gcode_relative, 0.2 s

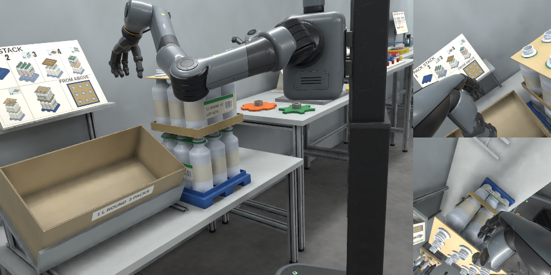R 459 -331 512, 38 92 8, 6 6 -100, 32, tips 17 23 124, 26 71 125, 6 71 124, -13 40 66. L 635 138 543, 2 -8 -100, -93 37 -5, 69, tips 17 -4 124, 27 -89 124, 6 -90 125, -16 -89 121. Base. Camera -71 1255 669, 36 -89 -28, -93 -35 -9

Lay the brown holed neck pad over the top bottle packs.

T1 G91 G1 X-8.8 Y-23.7 Z11.2 A0.0 B0.0 C0.0 S40.3
T1 M100 (ring) 0.3 -0.7 1.6
